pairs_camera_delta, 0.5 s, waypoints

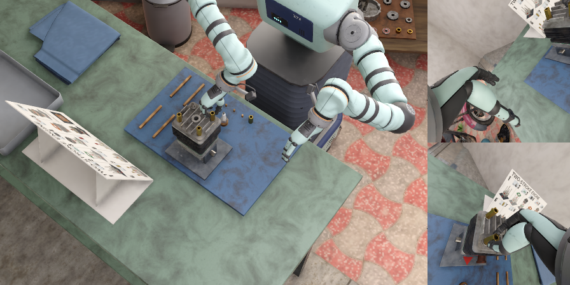R -5 -86 1736, 4 48 87, -93 34 -15, 6, tips 13 26 104, 14 51 105, 5 38 58. L 232 14 1626, 2 48 88, 75 -59 31, 81, tips 13 7 104, 17 -86 105, 3 -86 105. Base. Camera 1719, -2 -48 -87

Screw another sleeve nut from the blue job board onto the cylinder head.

R: position x=+0 y=+0 z=+0 grip=-6 thumb thumb_x=-11 thumb_y=+4 thumb_z=+0 index index_x=+9 index_y=-5 index_z=-1 middle middle_x=+0 middle_y=+0 middle_z=+0 | L: position x=+0 y=+0 z=+0 grip=-1 thumb thumb_x=+0 thumb_y=+0 thumb_z=+0 index index_x=+0 index_y=+0 index_z=+0 middle middle_x=+0 middle_y=+0 middle_z=+0 | base forward=+0 left=+0 turn_left=+0.0
